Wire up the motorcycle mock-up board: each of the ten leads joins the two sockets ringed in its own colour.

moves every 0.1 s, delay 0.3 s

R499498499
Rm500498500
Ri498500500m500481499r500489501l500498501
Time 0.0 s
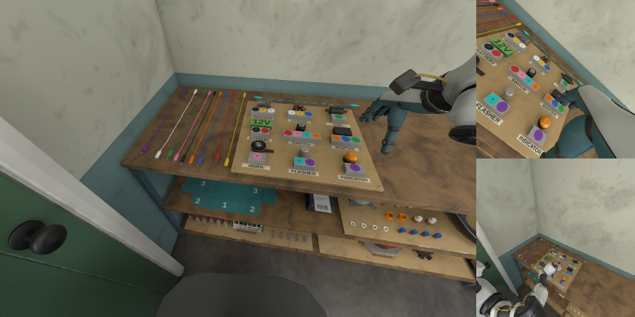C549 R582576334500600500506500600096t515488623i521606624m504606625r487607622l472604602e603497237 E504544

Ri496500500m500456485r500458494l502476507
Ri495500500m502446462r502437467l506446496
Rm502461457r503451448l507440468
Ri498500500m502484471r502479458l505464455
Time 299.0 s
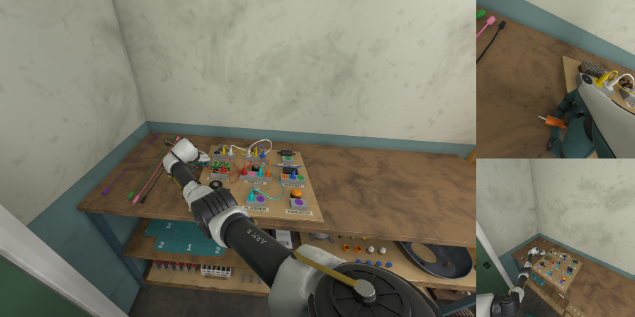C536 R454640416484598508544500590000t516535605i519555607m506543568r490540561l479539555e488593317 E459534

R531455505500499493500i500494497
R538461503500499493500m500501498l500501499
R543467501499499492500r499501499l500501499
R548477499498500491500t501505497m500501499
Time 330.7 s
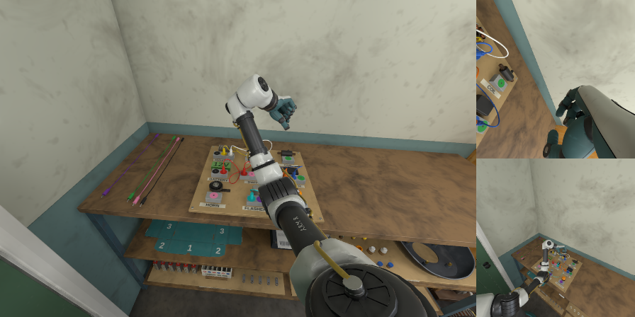C536 R548573401570571488524493597013t517527606i517567608m506544574r489540566l479539559e525594332 E459534

B542519499
B539518500
B533515500
B526512500
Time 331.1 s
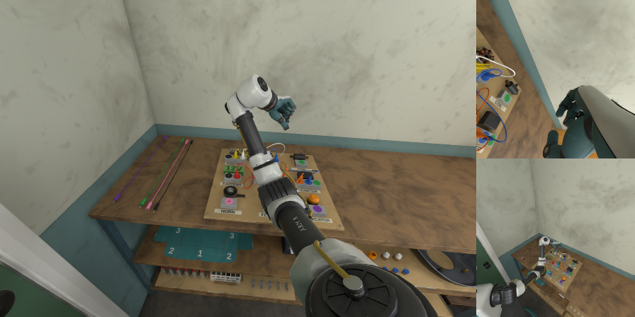C536 R549574401570570488524493597013t517527606i517566608m506543574r490540566l479539559e527594331 E459534

B518508500
hold
hold
hold
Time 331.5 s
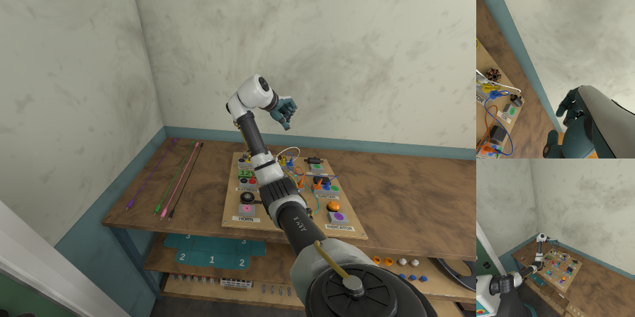C536 R550573401570570488524493597013t517527606i517566608m506543574r490540566l479539559e531594330 E459534

hold
hold
hold
hold
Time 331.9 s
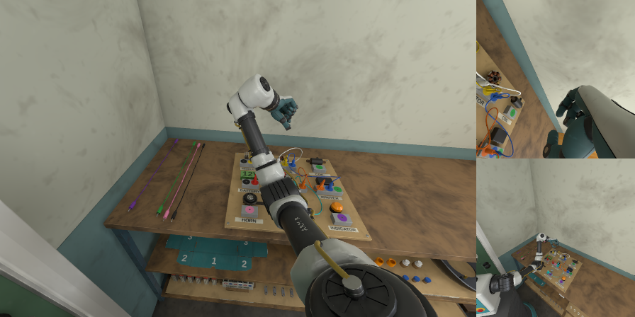C536 R549573401570570488524493597013t517527606i517566608m506543574r490540566l479539559e529594331 E459534

hold
hold
R482507501497494504500
R464516504494488509500
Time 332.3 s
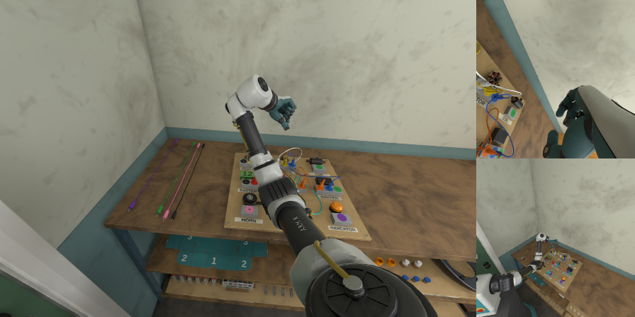C536 R549574401570570488524493597013t517527606i517566608m506543574r490540566l479539559e530594330 E459534

R455520505492485510500
R455519503492485510500
R455520501492485511500
R457519500493485511500
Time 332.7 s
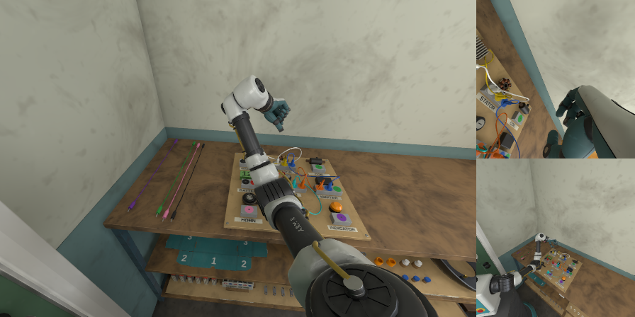C536 R539579403565575491513500599013t517527606i517566608m506543574r490540566l479539559e523595330 E459534

R455518498493484511500
R455517496492485510500
R455517494492485510500
R456517492492485510500
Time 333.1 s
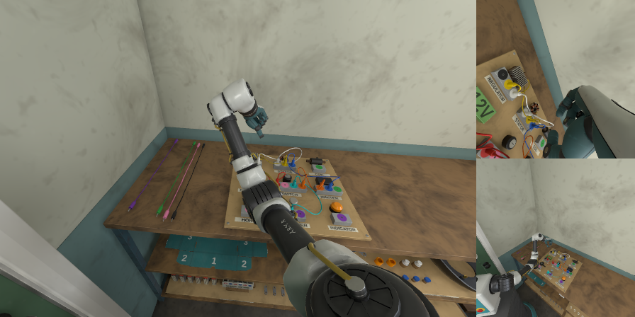C536 R520588404555583496490512599013t517527606i517566608m506543574r490540566l479539559e516596328 E459534

R456518490492485510500
R458518488492485510500
R459518486492485510500
R460518484492485510500
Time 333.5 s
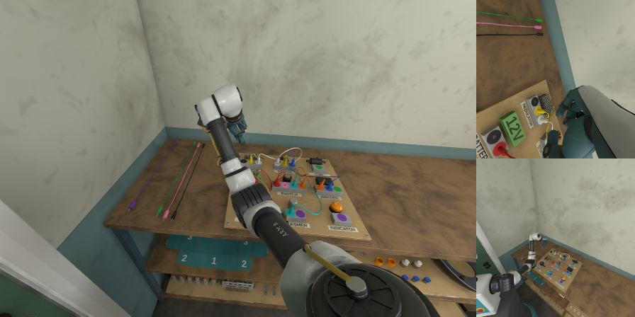C536 R500597402543590496465521592013t517527606i517566608m506543574r490540566l479539559e509597326 E459534

R462519482491485510500
R465520481491485510500
R467521479492485510500
R469522477492485511500
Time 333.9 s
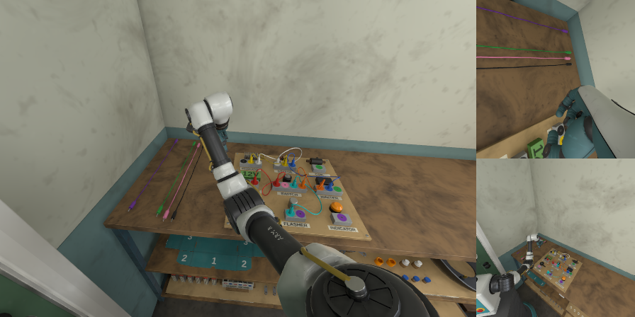C536 R480607395530595492440525576013t517527606i517566608m506543574r490540566l479539559e505600323 E459534

R471522476492486511500
R473521475492486510500
R476521473492485510500
R477520471491485511500
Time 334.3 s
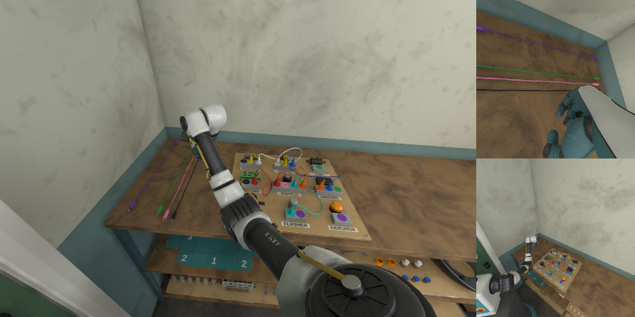C536 R468616387519597487424524560013t517527606i517566608m506543574r490540566l479539559e505605319 E459534

R479520470491485511500
R480519469492485511500
R482518468492485510500
R484517468492486510500
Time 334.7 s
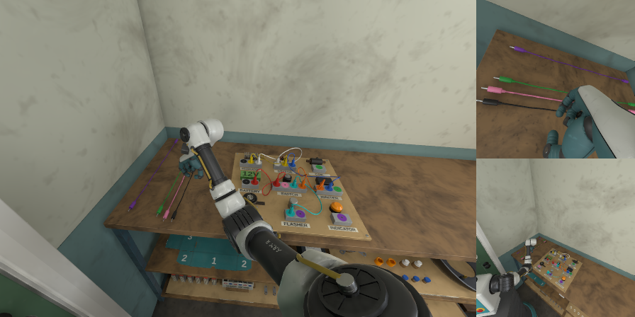C536 R457625376509597478410517540013t517527606i517566608m506543574r490540566l479539559e507610315 E459534

R486516468492486510500
R488514469493487510500
R493507481496492506500
hold
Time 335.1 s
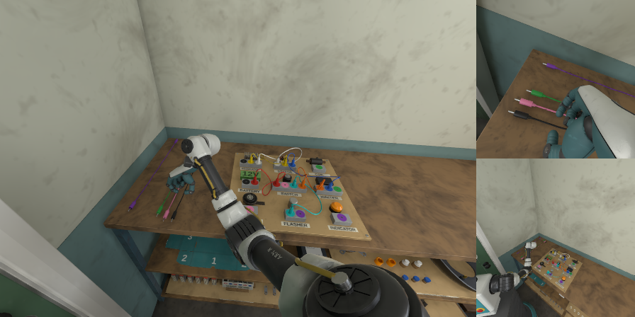C536 R449633362500594467402506517013t517527606i517566608m506543574r490540566l479539559e509616311 E459534

hold
hold
R500498499
R500499497
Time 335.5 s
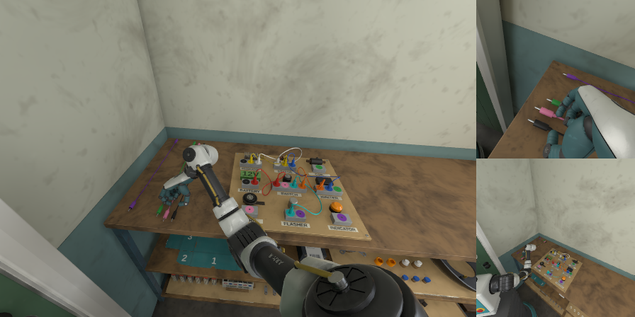C536 R446636356497593462400500507013t517527606i517566608m506543574r490540566l479539559e510617310 E459534

R500504490
R500510483
R500512486
R500510494
R500507499
